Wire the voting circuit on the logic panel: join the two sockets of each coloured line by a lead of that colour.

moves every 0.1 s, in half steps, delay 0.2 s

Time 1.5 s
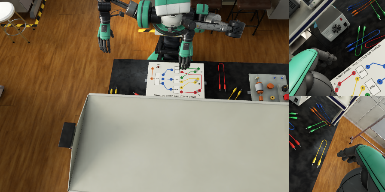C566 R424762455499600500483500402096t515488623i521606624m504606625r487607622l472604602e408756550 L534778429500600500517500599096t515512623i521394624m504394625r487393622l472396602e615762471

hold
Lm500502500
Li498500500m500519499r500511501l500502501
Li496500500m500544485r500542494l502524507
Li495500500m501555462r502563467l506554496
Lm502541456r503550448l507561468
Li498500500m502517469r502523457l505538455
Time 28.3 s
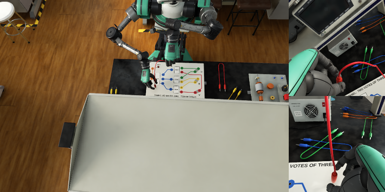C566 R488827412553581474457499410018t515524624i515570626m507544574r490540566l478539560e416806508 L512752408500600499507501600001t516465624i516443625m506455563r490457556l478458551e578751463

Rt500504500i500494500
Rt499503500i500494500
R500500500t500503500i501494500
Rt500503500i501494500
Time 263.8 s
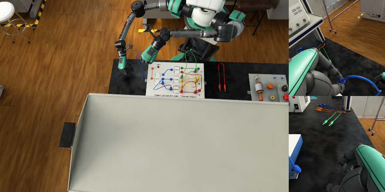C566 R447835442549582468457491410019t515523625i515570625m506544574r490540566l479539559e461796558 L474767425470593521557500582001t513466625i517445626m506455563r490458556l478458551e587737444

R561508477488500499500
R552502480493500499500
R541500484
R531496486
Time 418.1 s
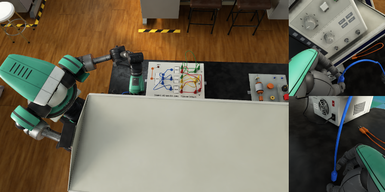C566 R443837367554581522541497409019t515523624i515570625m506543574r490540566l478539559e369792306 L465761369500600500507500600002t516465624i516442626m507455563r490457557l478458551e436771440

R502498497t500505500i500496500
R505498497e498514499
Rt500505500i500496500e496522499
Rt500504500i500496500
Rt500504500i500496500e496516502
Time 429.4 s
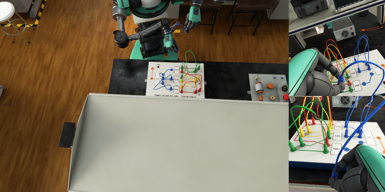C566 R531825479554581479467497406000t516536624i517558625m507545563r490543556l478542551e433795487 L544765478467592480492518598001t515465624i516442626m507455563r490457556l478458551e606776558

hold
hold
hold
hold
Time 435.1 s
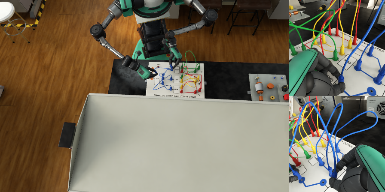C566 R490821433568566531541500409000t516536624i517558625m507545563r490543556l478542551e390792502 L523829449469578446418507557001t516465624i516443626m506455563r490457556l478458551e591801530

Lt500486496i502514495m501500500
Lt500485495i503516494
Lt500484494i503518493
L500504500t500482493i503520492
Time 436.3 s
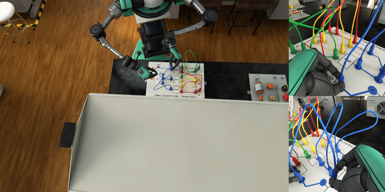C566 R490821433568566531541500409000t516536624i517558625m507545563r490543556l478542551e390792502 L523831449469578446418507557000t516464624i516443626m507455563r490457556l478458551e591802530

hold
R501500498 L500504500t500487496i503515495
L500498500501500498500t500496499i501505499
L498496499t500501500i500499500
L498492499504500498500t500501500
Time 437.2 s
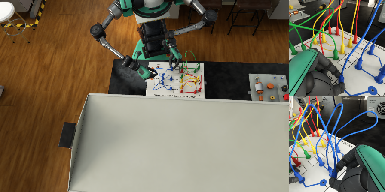C566 R490821433568566531541500409000t516536624i517558625m507545563r490543556l478542551e390792502 L523829449470580448418507557004t516466624i516441626m507455563r490457556l478458551e590801529

Lt500496499i501506498m500499498r500499498l500499498
Lt500496499i500505498m500500497r500500497
Lm500500497r500499498l500499498
Lm500500498r500499498
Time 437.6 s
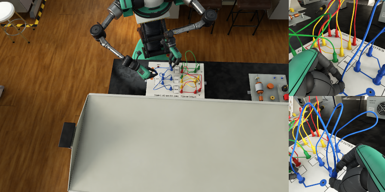C566 R490821433568566531541500409000t516536624i517558625m507545563r490543556l478542551e390792502 L522826449472582450419507558000t515464624i517446625m506457571r490459563l479460557e589798527

L499500502
L499502502
L499506502
L499512502
L500516500t501495499i501505499m500500499l500500499
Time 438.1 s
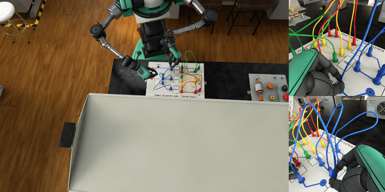C566 R490821433568567531541500409000t516536624i517558625m507545563r490543556l478542551e390792502 L522826449472582450419507558000t515464624i516447625m506456568r490458560l478459555e589798527

L500520500t500494499i501507498r500500499
L500524500m500500498r499499498l500500498
L499528502t499494498
L500532500i501508497l501500500
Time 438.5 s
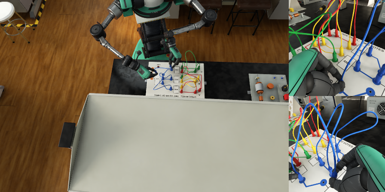C566 R490820433568567531541500409000t516536624i517558625m507545563r490543556l478542551e390792502 L522827449471581449419507558000t517463624i516446626m506456567r490458559l478459554e589799528

L500536500r500500501
L500540500m500500501r500501501
L499544502
hold
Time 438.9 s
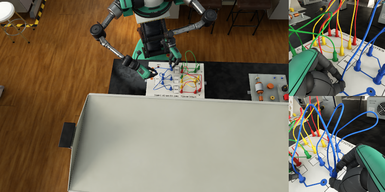C566 R490820433568567530541500409000t516536624i517558625m507545563r490543556l478542551e390792502 L522828449471580448418508557000t518463624i516446625m506456566r490458559l479459553e589800528

hold
L497534498
hold
L497530498
L497516498
L497500500r500500501l500500501e498490496
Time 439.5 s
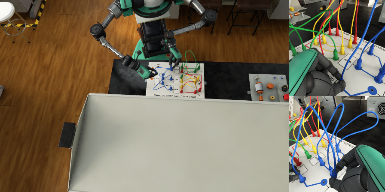C566 R490820433568567530541500409000t516536624i517558625m507545563r490543556l478542551e390792502 L523829449471580448418508557000t518463623i516445626m506456567r490458559l479460554e589800529

L497498500t498498500i501504499m500500502r500500502
Rt502514495i502483493 Lt498505501i500496500m500502504r500500503l500500503
Lt498509501i499490500m500502505r500499504l500500503
Lt499510500i499489499m500501504r500500502l500500503
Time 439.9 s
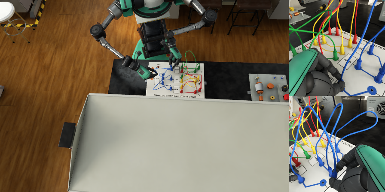C566 R490821433568567531541500409000t516536624i516558625m507545563r490543556l478542551e390792502 L523828449472582450419507558000t517463624i516445626m506456568r490458560l478460555e589799528

Lt499506500i498491499r500500502
Li499496500m500499502
Li500500501r500500501l501500501
L502498501r500501501
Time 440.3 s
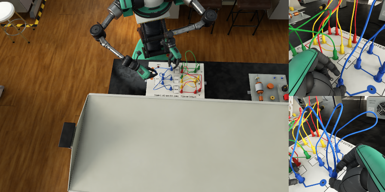C566 R490821433568566531541500409000t516536624i516558625m507545563r490543556l478542551e390792502 L522829449472582450419507558012t515472624i515434625m506458573r490458564l478460558e589799528

R502498504499510504500 L507492511i500501500m500499501
R504496508501522508500 L511486521r500501501l500501501
R506494512500536513500 L512486537500502503500r500501501
R509494515500546516500 L510496546500506503500
R512490514501550518500e500460497 L511514547502514507500
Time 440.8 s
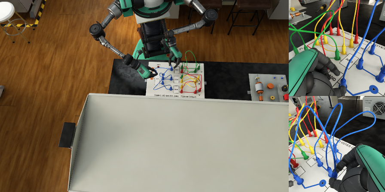C566 R490820433568568526534501406000t516536624i516558625m507545563r490543556l478542551e389789503 L524827451472582450419507558012t515473624i515434626m507457574r490459565l479460559e591799529

R513490513501550518500 L516528541504522511500
R514488511499552517500 L535522530499528514500
R516490515499552517500 L552504521490530515500
R518488516501552518500 L565484518486532517500e570466619
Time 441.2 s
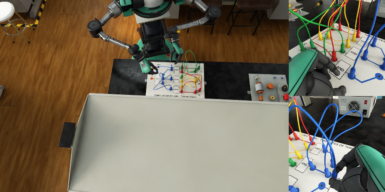C566 R492819435565576504501504400000t516536624i516558625m507545563r490543556l478542551e389782503 L526829461463581454424503565013t515473624i515434626m507456574r490460566l478461559e599800538

R520490516502550517500 L568472520486534517500e559456623
R530500516502542514500 L568464520490532515500e543452613
R540514514500530510500 L561464520492530514500
R538530504501516506500e558502475 L549468513494522511500
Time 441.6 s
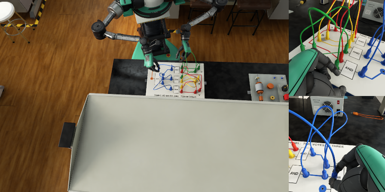C566 R495817438553583482465502406000t516536624i516558625m507545563r490543556l478542551e398780496 L537827465445573459441501581013t515473624i515434626m507456574r490460566l478461559e612794561

R527540495 L534478509497514508500
R512528494 L515488504499508504500
R504512498
hold
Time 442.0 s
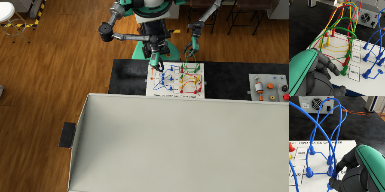C566 R502822438546586475452500412000t516536624i516558625m507545563r490543556l478542551e410780491 L547821469434567466455501589013t515473624i515434626m507456574r490460566l478461559e616787576

hold
hold
L500500500
R500500500499500502500
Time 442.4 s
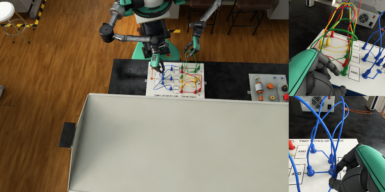C566 R503824438546586476452500412000t516536624i516558625m507545563r490543556l478542551e411781490 L547820469433567467457500590013t515473624i515434626m507456574r490460566l478461559e616787577

R500504500
R502508501498500503500
R502510501498500503500t501515495i503484494
R502508501496500502500
R500508500
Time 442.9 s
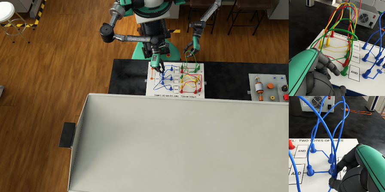C566 R503825438545586475452499412000t516536624i516558625m507545563r490543556l478542551e411781490 L547821469433567467457500590013t515473624i515434626m507456574r490460566l478461559e616787577

R500508500
R500508500
R500506500
R499506502
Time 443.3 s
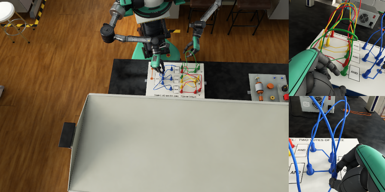C566 R503827438544586473452497412000t515536624i516558625m507545563r490543556l478542551e412782490 L547821469433567467457500590013t515473624i515434626m507456574r490460566l478461559e616787577

R499506502
R500506500
R500504500
R500506500
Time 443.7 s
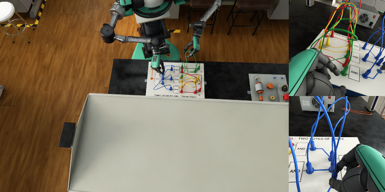C566 R503828438544586473452497412000t515536624i516558625m507545563r490543556l478542551e412783490 L547821469433567467457500590013t515473624i515434626m507456574r490460566l478461559e616787577

hold
R500504500
hold
hold
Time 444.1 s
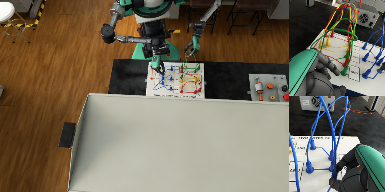C566 R503829438544586473452497412000t515536624i516558625m507545563r490543556l478542551e412783490 L547821469433567467457500590013t515473624i515434626m507456574r490460566l478461559e616787577

hold
Rt502519493i503480492
R500502500t504530486i506470484r500500501l500500501
Rt505534483i507467481
R500504500t505535482i507466480
R500506500r500501499l501500500
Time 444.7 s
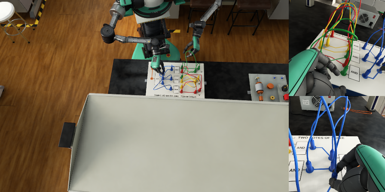C566 R503829438544586473452497412000t515536624i516557625m507545563r490543556l478542551e412783490 L547821469433567467457500590013t515473624i515434626m507456574r490460566l478461559e616787577

R500508500
R500510500
R500510500
R499512502
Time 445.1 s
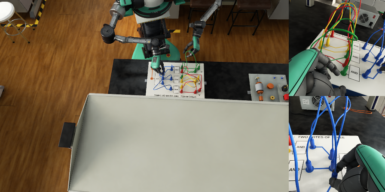C566 R503830438544586473452497412000t515537624i516557625m507545563r490543556l478542551e412784490 L547821469433567467457500590013t515473624i515434626m507456574r490460566l478461559e616787577

R497514500
R497516500
R498518499
R500518500
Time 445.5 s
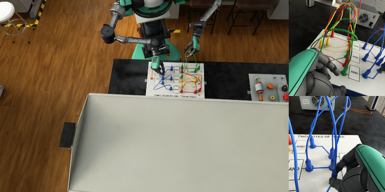C566 R503831438544586473452497412000t516537624i516557625m507545563r490543556l478542551e412784490 L547820469433567467457500590013t515473624i515434626m507456574r490460566l478461559e616787577

R499518502e501498498
R497520500
R497522500
Rt503533483
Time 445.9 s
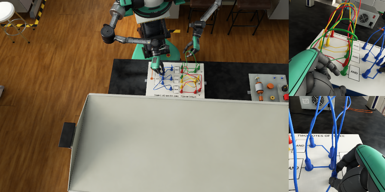C566 R503832438544585472452496412000t516537624i517558625m507545563r490543556l478542551e412784490 L547821469433567467457500590013t515473624i515434626m507456574r490460566l478461559e616787577

hold
Rt503534482i506466481
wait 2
R500510500
R500500500t502527488i504473487
R500498500t501509497i501490497
Rt501500500i500501500
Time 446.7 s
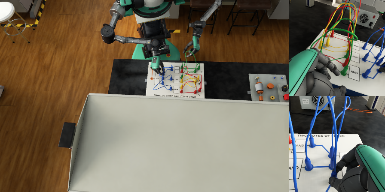C566 R503832438544585473452497412000t517537623i517558625m507545563r490543556l478542551e411784490 L547820469433567467457500590013t515473624i515434626m507456574r490460566l478461559e616787577

Rt501499500
Rt500499500i500501500
Rt500498499i500501499
Rt500494500i500505500m500500502r500499501l500499501
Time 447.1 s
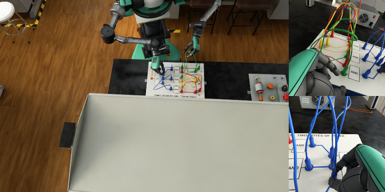C566 R503832438544586473452497412002t517535624i517560626m507545563r490543556l478542551e412784490 L547820469433567467457500590013t515473624i515434626m507456574r490460566l478461559e616787577

Rt499493500i499507500m500499505r500500503l500500503
Rt499495501i499504500m500500506r500499504l500498505
Ri499501500m500500506r500497505l500499503
Rm500500502r500498505l501498504 L502498501500500497500
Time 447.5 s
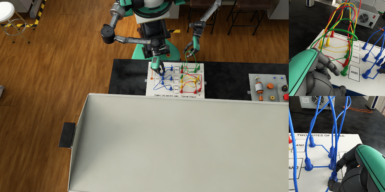C566 R503832438544586473452497412009t516530624i516565625m507544565r490543557l478541552e412784490 L547820469433567467457500590013t515473624i515434626m507456574r490460566l478461559e616787577

R497498500m499500502r500499504 L507492501502504491500
Rm499500502r500501503l501499503 L516484502505506481500
R495496503r500500502 L526476503506508469500
R493494505t499500500m500500502r500500502 L532468502509512459500
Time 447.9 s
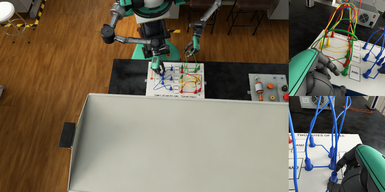C566 R503832438544586473452497412012t516528624i516566625m507544570r490540563l479539557e411784490 L548820469434569468457501590013t515473624i515434626m507456574r490460566l478461559e616787577

R492494504m500500502l500500501 L536464503512514456500
R492494504t499497500i499503500 L538466504512516456500t500502500i500497500
R491492505t500495500i499504500m500500502 L540464504509518456500t500504500i500496500
R491490505t500496500m500500501 L546460506505520455500
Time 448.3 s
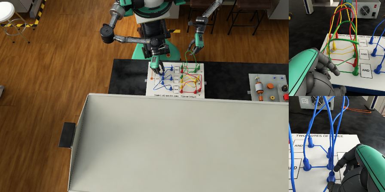C566 R502831439544586473452497412012t515528624i516566625m506544573r490541566l479539559e410783490 L555815470453585478465505594013t515473624i515434626m507456574r490460566l478461559e616784574

R489492507i500502500 L552452508501524457500
R489492507 L561448510499524459500
R491492505 L574440513498520460500
R492492507 L583436514495516461500
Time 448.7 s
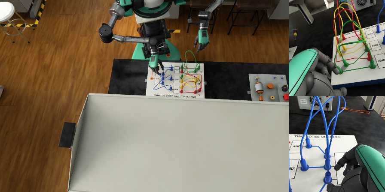C566 R500829440544586473452497412018t515523624i515570625m506544574r490541566l479539560e408783491 L566807472479597486481510598018t515476624i515430626m507456574r490460566l478461559e616782572

R493494505 L587434515488512470500
R493494505 L582440516484512482500
R495496503 L567452515485510490500
R496496502 L547466509489508494500
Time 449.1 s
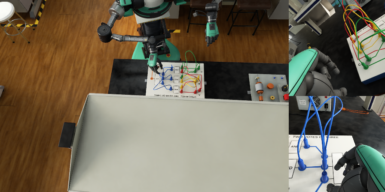C566 R498828441544586473452497412019t515523624i515570625m506544574r490541566l479539560e406782492 L583794474504599484497516599018t515477624i515430626m507456574r490460566l478461559e616779577

R497498500 L523482503494504498500
hold
hold
hold
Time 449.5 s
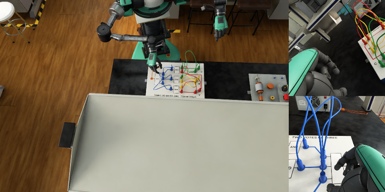C566 R497827442544586473452497412019t515523624i515570625m506544574r490541566l479539560e405782492 L594786476507597475503524597018t515477624i515430626m507456574r490460566l478461559e617778585

hold
hold
hold
L500502500
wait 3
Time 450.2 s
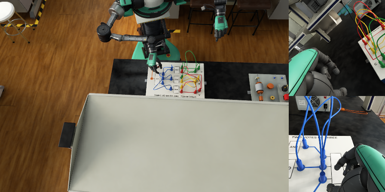C566 R497827442544586473452497412019t515523624i515570625m506544574r490541566l479539560e405782492 L594787476507597475503525597018t515477624i515430626m507456574r490460566l478461559e617778585

B500499500
B499495501
B499489501
B498483502
R494500501 B497477502
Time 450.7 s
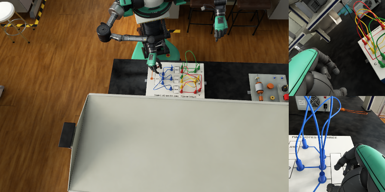C566 R496827441544586473452497412019t515523624i515570625m506544574r490541566l479539560e404782492 L593787476507597475503525597018t515477624i515430626m507456574r490460566l478461559e616778585

B496472503
B496466504
B496461504
B495456505
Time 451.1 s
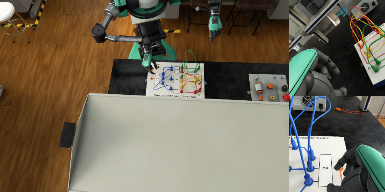C566 R487827441544586474453497412019t515523624i515570625m506544574r490541566l479539560e396782491 L584787476507597475502525597018t515477624i515430626m507456574r490460566l478461559e607778585

B495453505
B494448506
B494444506
L497498500 B493441506
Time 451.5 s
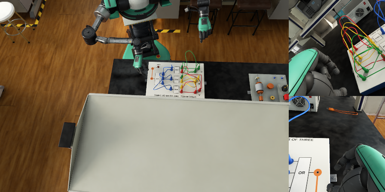C566 R470827439544586474454497411019t515523624i515570625m506544574r490541566l479539560e380782488 L566787475508597475501525597018t515477624i515430626m507456574r490460566l478461559e589778585

B493438506
B493436507
B493434507
B492432507
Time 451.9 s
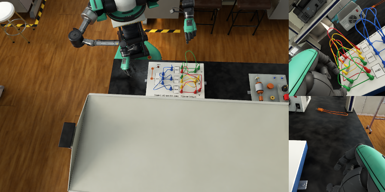C566 R448827436545586475456497410019t515523624i515570625m506544574r490541566l479539560e357782484 L543787474508597476499525597018t515477624i515430626m507456574r490460566l478461559e565778584

B492431507
B492431508
B492431507
B492431507
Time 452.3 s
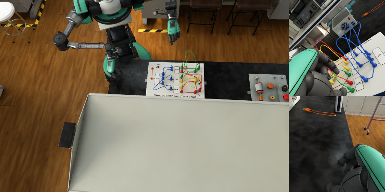C566 R422827432545586476458497409019t515523624i515570625m506544574r490541566l479539560e331782478 L517787473509597476497525597018t515477624i515430626m507456574r490460566l478461559e536778583

B493432507
B493434508
B493436507
B493438506
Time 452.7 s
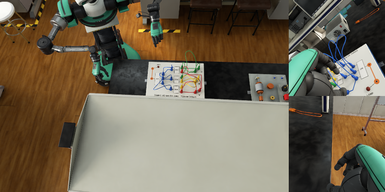C566 R397827428546586477460497408019t515523624i515570625m506544574r490541566l479539560e304782472 L490787470509597476495525597018t515477624i515430626m507456574r490460566l478461559e508778581

B493441506
B493445506
B494449506
B495453505
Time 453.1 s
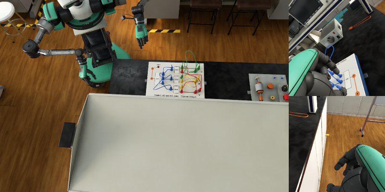C566 R374827424546586478462497408019t515523624i515570625m506544574r490541566l479539560e280782465 L467787468510597476493525597018t515477624i515430626m507456574r490460566l478461559e482778579

B495458505
B496463504
B496468503
B497473502
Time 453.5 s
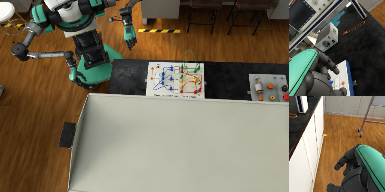C566 R357828420547586479463497407019t515523624i515570625m506544574r490541566l479539560e262782460 L449787466510597476492524597018t515477624i515430626m507456574r490460566l478461559e462778577

B497478502
B498484502
B499490501
hold
